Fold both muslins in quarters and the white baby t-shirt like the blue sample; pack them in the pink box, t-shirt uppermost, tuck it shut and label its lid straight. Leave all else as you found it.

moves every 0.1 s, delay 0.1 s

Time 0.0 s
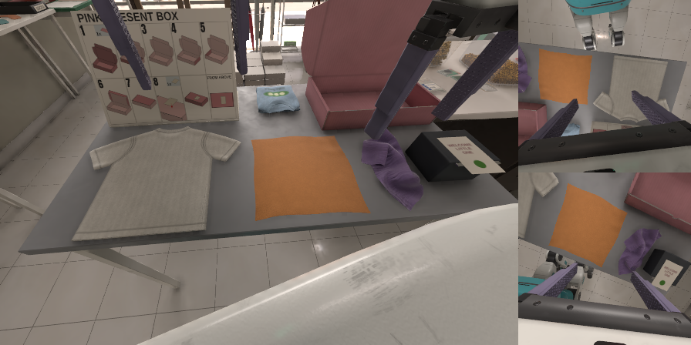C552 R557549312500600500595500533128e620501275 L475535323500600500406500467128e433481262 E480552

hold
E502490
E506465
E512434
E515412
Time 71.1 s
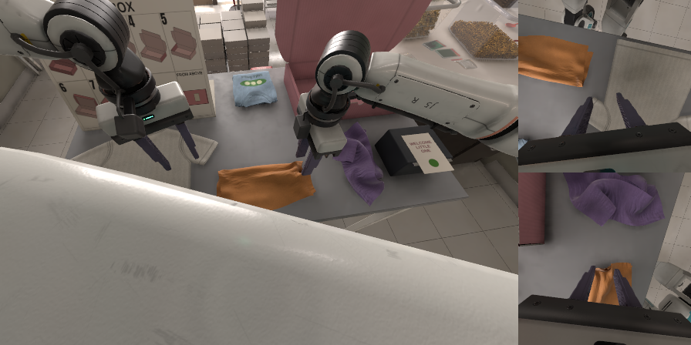C562 R527610313501600500514500401044e594547280 L450597310500600500413500450056e378518293 E515562

R500510499 L475495499500486500500
R499511499 L472495499500487501500
R499511499 L474496500500489501500
R500510499 L477497500500491501500
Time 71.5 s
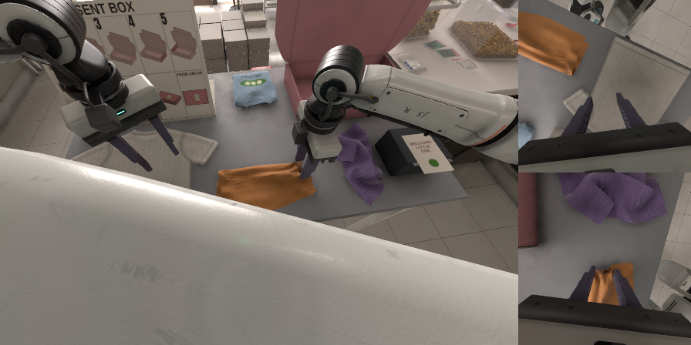C562 R527614313501600500513500401044e594550279 L439594310500600500425500434056e369526281 E515562

R500508500 L481497500500492501500
R500506500 L486497500500494500500
R500504500 L491498500500496500500
R500503500 L494499500
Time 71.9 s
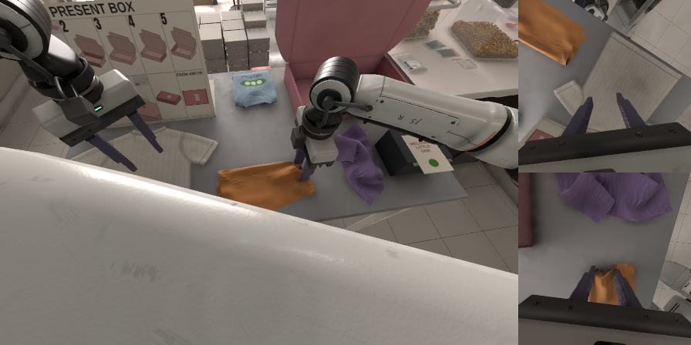C562 R527617313501600500513500401044e593551279 L433593310501600500432501427056e366531275 E515562

L497500500500499501500
hold
hold
hold
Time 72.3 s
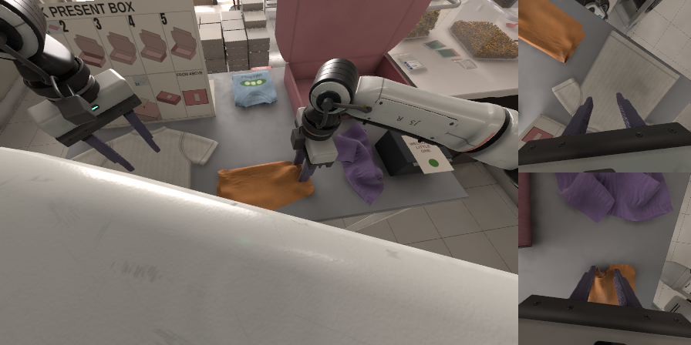C562 R527617313501600500513500401044e593551279 L432593310500600500432500426056e365531274 E515562

R500501500
hold
hold
R500502500
hold
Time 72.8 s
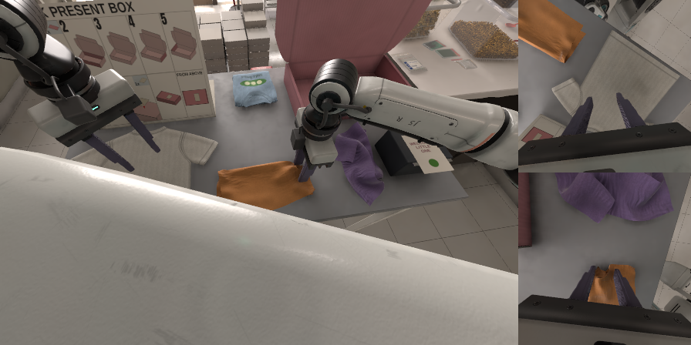C562 R527618313501600500513500401044e593551279 L432593309500600500432500426056e365531275 E515562

hold
R500501500
R500502500500500500505
R501502499
R501501498500500500509
R501502497
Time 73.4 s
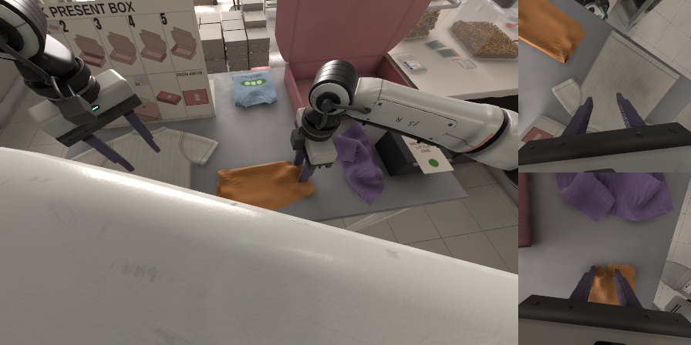C562 R527618313501600500513500401045e594551279 L432593310500600500432500426056e366531275 E515562

R500502497500500500504
R500502497
R501502497500500500505
R501502496
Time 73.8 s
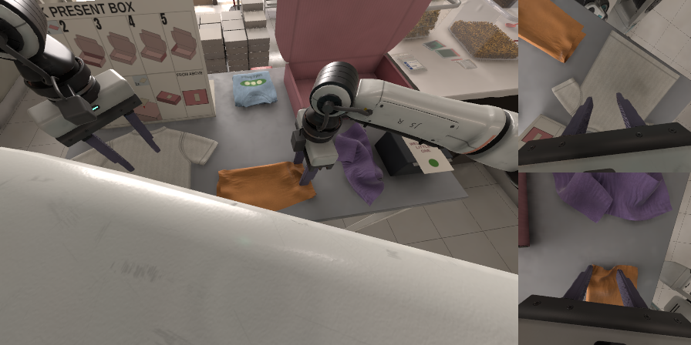C562 R527618312501600500513500401062e594552278 L432593310500600500432500426056e366531275 E515562

R500502496500500500504
R500502497
R501502497500500500505
R501502497
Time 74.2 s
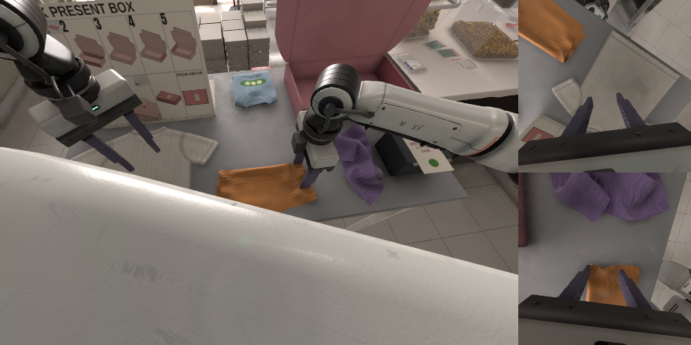C562 R527618311501600500513500401070e595552278 L432593310500600500432500426056e366531275 E515562

R500501497
R500502498
hold
hold
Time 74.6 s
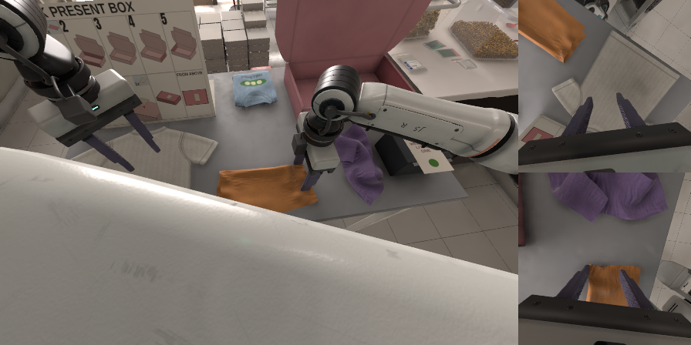C562 R528618310501600500513500401070e595552278 L432593310500600500432500426056e366531275 E515562

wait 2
R500497499500499500500
R500494499500497500500
R500490499500496501500
R501487498500494501473
R501489499500492500500
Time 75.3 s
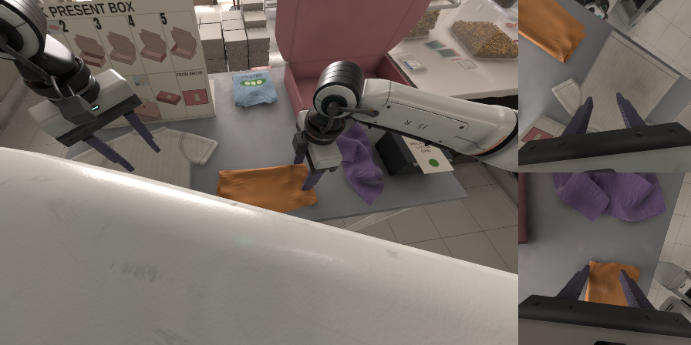C562 R528615309500600499518499402071e596550278 L432593309500600500432500426056e365531275 E515562

R501494499500490500500
R500497498500488500500
R501498497500486500500
R501499497500484500500
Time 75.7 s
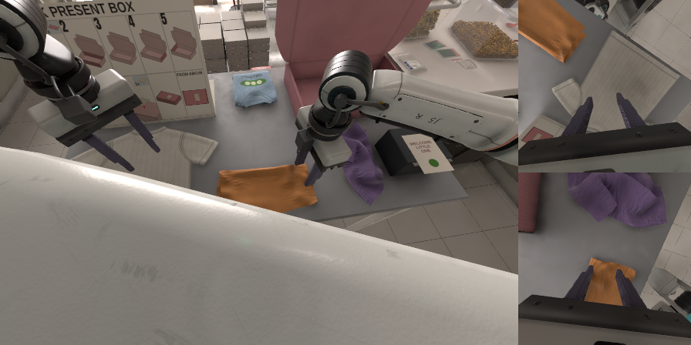C562 R528612308500600500534500406044e596548278 L432593310500600500432500426056e365531275 E515562

R501499498500483500500
R501498498500483500500
R501498497500483500500
R501499497500483500500
